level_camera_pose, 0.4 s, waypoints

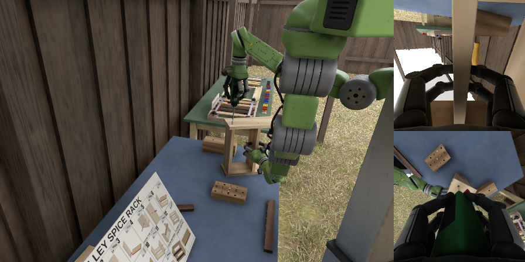R 182 376 1142, -1 100 3, -62 -3 78, 17, tips 20 -16 145, 18 18 145, -18 18 145, -18 -18 145. L 301 650 1195, -19 -1 98, -98 0 -19, 9, tips 19 12 130, 18 -13 130, -18 -13 130, -18 13 130. Base. Camera 790, 1 43 90, 100 -3 0
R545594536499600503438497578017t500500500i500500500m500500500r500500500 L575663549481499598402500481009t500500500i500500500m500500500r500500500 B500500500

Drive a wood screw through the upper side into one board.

R546600535501600502439499579003t499529484i500459475m500458474r500541475 L575662549481500598402500481000t500480484i501532463m501533472r501468478
